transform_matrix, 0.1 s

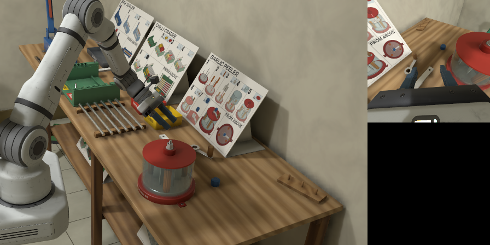R 571 248 147, 63 -53 -58, -63 -78 2, 55. Camera 57 -1136 933, 34 82 -47, 94 -33 9
matrix: 0.459 -0.631 0.626 0.571 -0.350 -0.775 -0.526 0.248 0.817 0.022 -0.577 0.147; gripper: 0.055

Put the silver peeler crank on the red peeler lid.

matrix: 0.479 -0.579 0.660 0.602 -0.326 -0.815 -0.479 0.285 0.815 0.014 -0.580 0.122
